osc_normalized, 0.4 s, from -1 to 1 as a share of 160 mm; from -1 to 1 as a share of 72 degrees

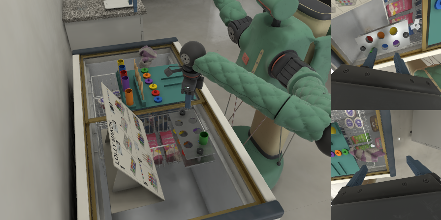R 632 -555 273, 0 0 -100, 0 -100 0, 110. L 613 274 208, 0 0 -100, -57 -82 0, 47. Base. Camera 967 1026 906, -24 -70 -67, -95 32 0

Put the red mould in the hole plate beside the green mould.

[0.001, -0.004, -0.002, 0.000, 0.000, 0.000, -1.00, 0.217, -0.535, 0.101, -0.004, 0.000, -0.040, 0.14, 0.000, 0.000, 0.000]
